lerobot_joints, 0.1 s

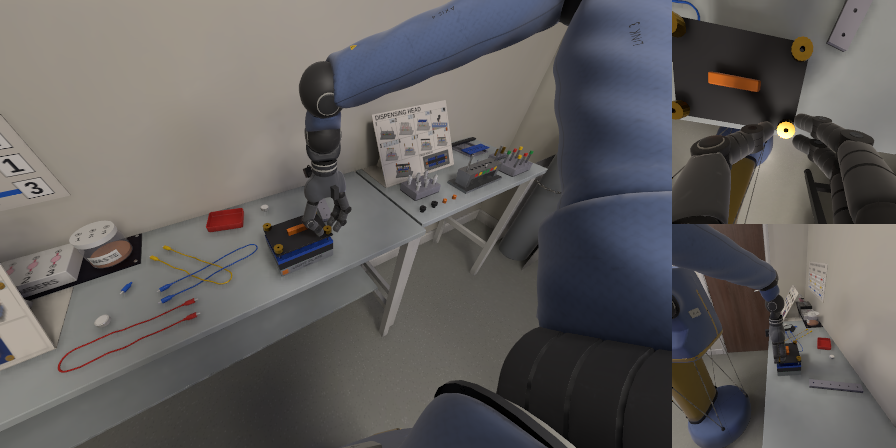R joints 128 40 -126 126 -67 17 -113, 621 -218 124, 0 0 -100, 22 -97 0, 25, tips 0 -25 177, 15 22 178, -15 23 178. Torso joints 618. Base. Camera 133 -39 592, 69 -29 -66, -39 -92 0
{"j1.pos": 128.1, "j2.pos": 40.5, "j3.pos": -125.7, "j4.pos": 126.0, "j5.pos": -66.7, "j6.pos": 17.2, "j7.pos": -112.8, "grip.pos": 16, "thumb_x.pos": 0.0, "thumb_y.pos": -24.6, "thumb_z.pos": 176.8, "index_x.pos": 15.2, "index_y.pos": 22.5, "index_z.pos": 178.2, "middle_x.pos": -15.2, "middle_y.pos": 22.8, "middle_z.pos": 178.2, "t1.pos": 618.3, "forward.pos": 0.0, "left.pos": 0.0, "turn_left.pos": 0.0}

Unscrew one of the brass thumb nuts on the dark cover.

{"j1.pos": 127.2, "j2.pos": 40.9, "j3.pos": -124.4, "j4.pos": 125.7, "j5.pos": -67.7, "j6.pos": 17.2, "j7.pos": -89.6, "grip.pos": 16, "thumb_x.pos": 0.0, "thumb_y.pos": -24.3, "thumb_z.pos": 176.8, "index_x.pos": 15.2, "index_y.pos": 22.2, "index_z.pos": 178.1, "middle_x.pos": -15.2, "middle_y.pos": 22.9, "middle_z.pos": 178.2, "t1.pos": 618.7, "forward.pos": -0.2, "left.pos": 0.0, "turn_left.pos": 0.0}
